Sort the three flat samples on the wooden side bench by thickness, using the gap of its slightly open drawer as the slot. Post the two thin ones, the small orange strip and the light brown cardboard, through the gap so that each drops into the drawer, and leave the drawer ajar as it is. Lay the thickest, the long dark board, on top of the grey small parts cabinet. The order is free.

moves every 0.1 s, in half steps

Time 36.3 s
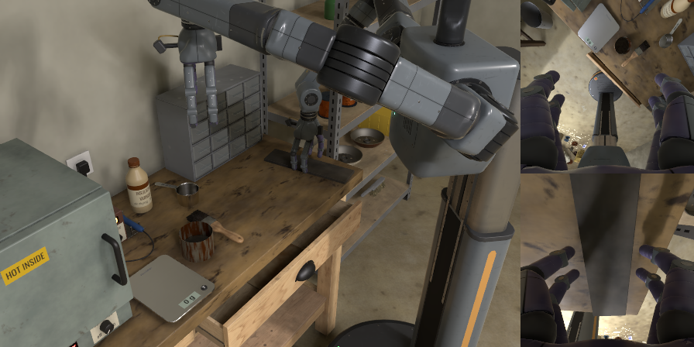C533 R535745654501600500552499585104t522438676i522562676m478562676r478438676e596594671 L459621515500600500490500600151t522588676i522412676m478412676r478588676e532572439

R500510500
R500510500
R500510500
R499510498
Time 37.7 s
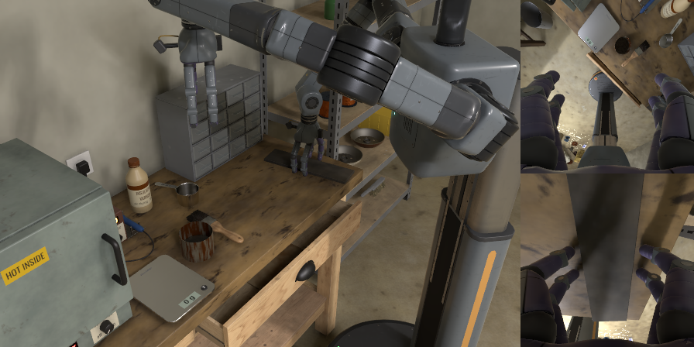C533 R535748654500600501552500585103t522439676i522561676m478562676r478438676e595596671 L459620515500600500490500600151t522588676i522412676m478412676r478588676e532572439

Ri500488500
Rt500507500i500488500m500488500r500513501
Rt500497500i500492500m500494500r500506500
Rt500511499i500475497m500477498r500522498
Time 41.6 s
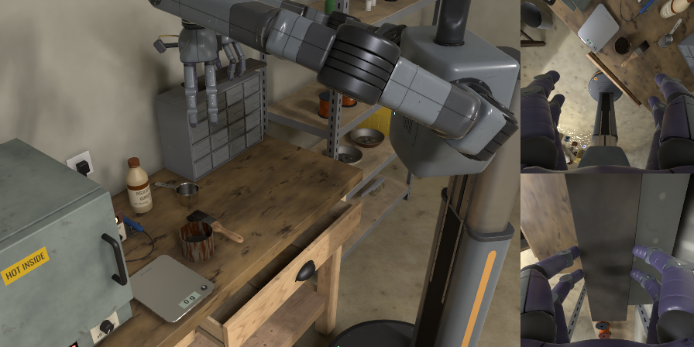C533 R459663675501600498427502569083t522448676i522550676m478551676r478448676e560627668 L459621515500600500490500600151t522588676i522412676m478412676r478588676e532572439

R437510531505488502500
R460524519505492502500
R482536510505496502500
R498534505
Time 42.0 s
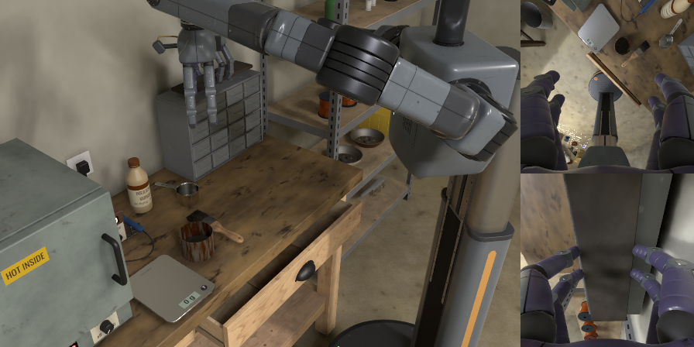C533 R449669679501600499423501563083t522448676i522550676m478551676r478448676e550631663 L459621515500600500490500600151t522588676i522412676m478412676r478588676e532572439

R501524502
R500516500
R500512500501500502500
R500506500
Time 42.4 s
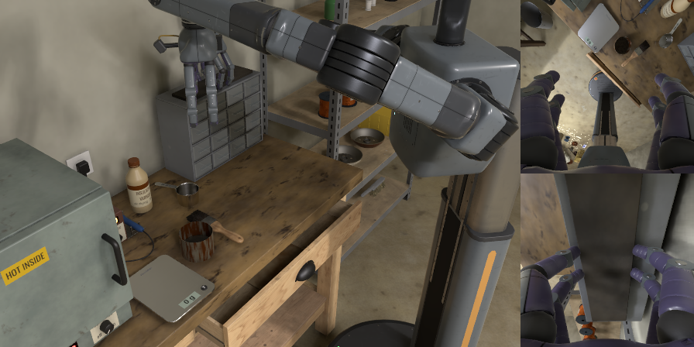C533 R449673680500600500423500563083t522448676i522550676m478551676r478448676e551631663 L459620515500600500490500600151t522588676i522412676m478412676r478588676e532571439

Rt500523496i500465493m500467494r500536493
R500504500t500509499i500486499m500487499r500514499
Rt500499500i500501500m500501500r500499500
Rt500498500i500502500m500502500r500498500
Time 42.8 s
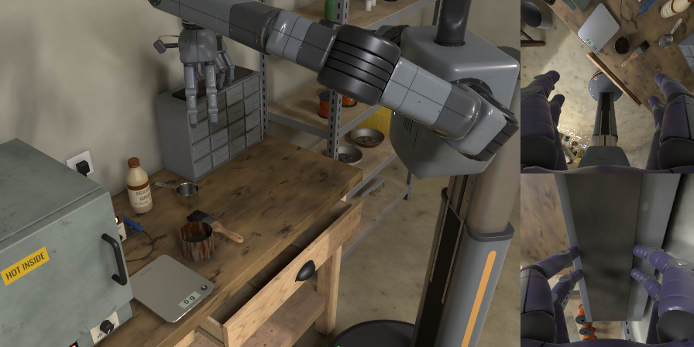C533 R449673680500600500423500563087t522446676i522552676m478553676r478447675e551631663 L459621515500600500490500600151t522588676i522412676m478412676r478588676e532572439

Rt500497500i500503500m500503500r500497500
Rt500496500i500503500m500503500r500496500
Rt500492500i500509500m500509500r500492500
Rt500495500i500510500m500510500r500491500
Ri500510500m500509500r500491501
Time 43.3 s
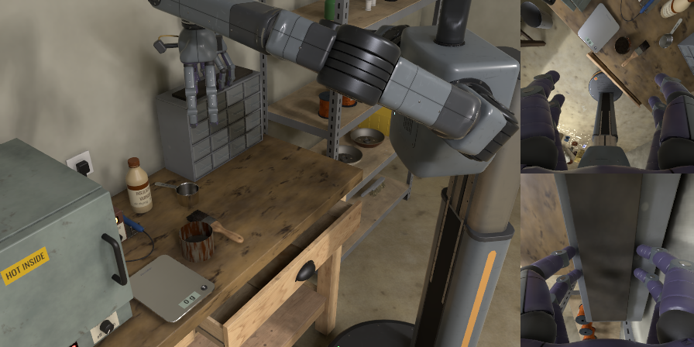C533 R449673680500600500423500563102t522439676i522560676m478560676r478441675e552631663 L459621515500600500490500600151t522588676i522412676m478412676r478588676e532572439

Ri500506500m500505500r500493501
Ri500502500m500501500
R499504498i500498500m500498500r500499500
Ri500497500m500497500r500503500
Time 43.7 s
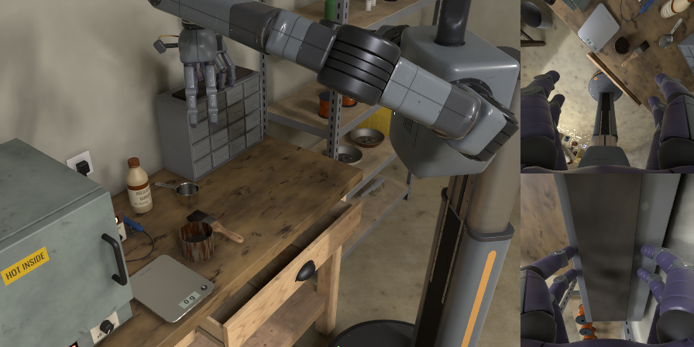C533 R449673680499600500423499563106t522439676i522565676m478564676r478435676e552632664 L459620515500600500490500600151t522588676i522412676m478412676r478588676e532572439

Ri500496500m500496500r500504499
Ri500496500
Rt500504501i500491501m500491501r500507501
R502494499t500512500i500480500m500480500r500518500
R505482496t500517499i500475499m500474499r500525499
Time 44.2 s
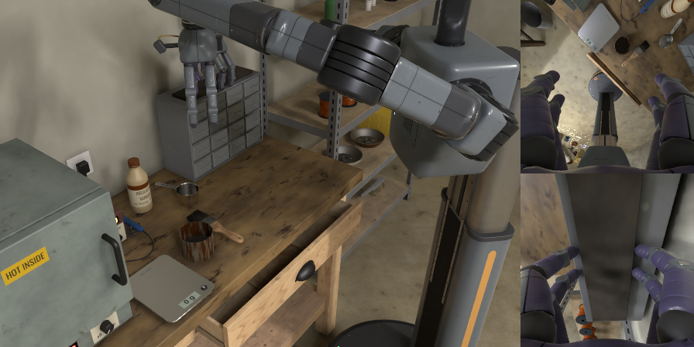C533 R450672680499600500423499563086t522446676i522551676m478552676r478446676e552631664 L459621515500600500490500600151t522588676i522412676m478412676r478588676e532572439

R508464494t500495500i500506500m500506500r500499500
R514450487t500491500i500513500m500512500r500491500
R529448477m500516500r500486500
R542452466t500497499i500506499m500506499r500495499
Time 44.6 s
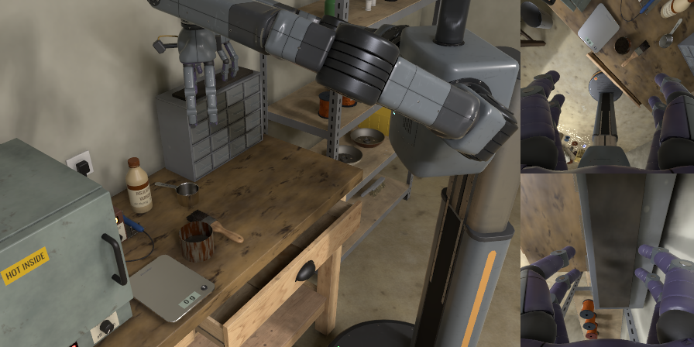C533 R454662676499600500423499563104t522438676i522562676m478561676r478439676e554629665 L459621515500600500490500600151t522588676i522412676m478412676r478588676e532572439

R545462463r500499500
R540472467i500499500
R531482476
R521490482
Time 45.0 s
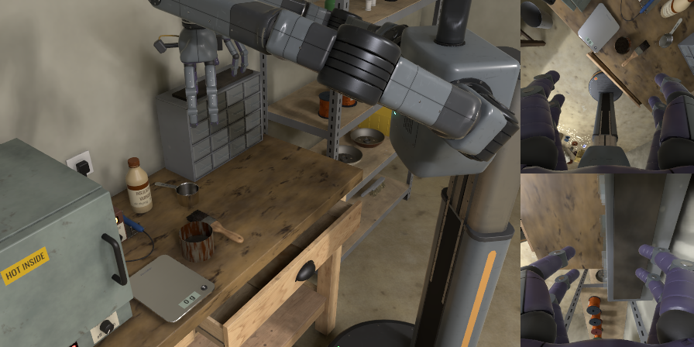C533 R462657669499600501423499563103t522439675i522561676m478561676r478439676e563624669 L460620515500600500490500600151t522588676i522412676m478412676r478588676e532572439

R509496492
hold
hold
hold
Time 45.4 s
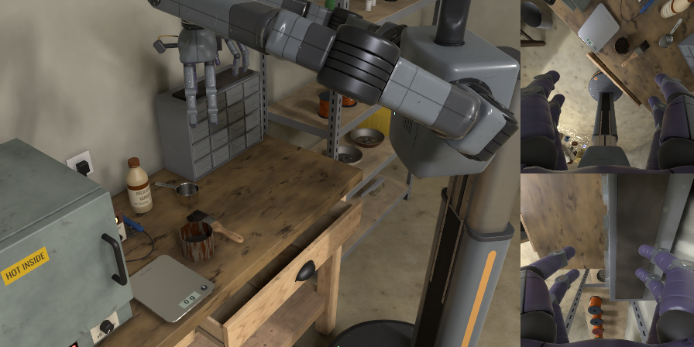C533 R463656669500600500423500563103t522439675i522561676m478561676r478439676e564623669 L459621515500600500490500600151t522588676i522412676m478412676r478588676e532572439

hold
hold
hold
hold
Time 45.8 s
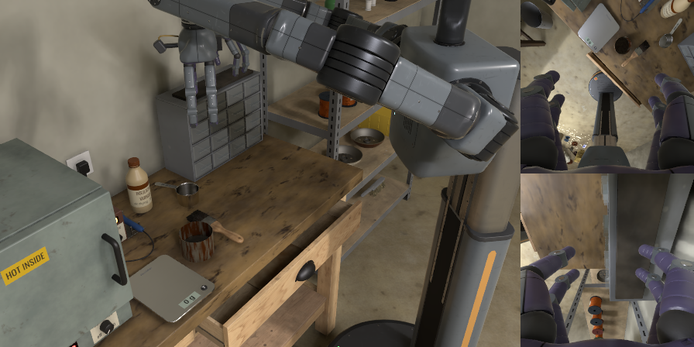C533 R463656669500600500423500563103t522439675i522561676m478561676r478439676e564623669 L459621515500600500490500600151t522588676i522412676m478412676r478588676e532572439

hold
hold
hold
hold
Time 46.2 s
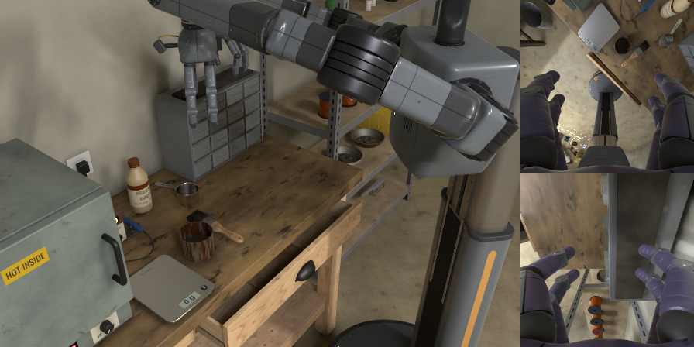C533 R463656669500600500423500563103t522439675i522561676m478561676r478439676e564623669 L459621515500600500490500600151t522588676i522412676m478412676r478588676e532572439

done
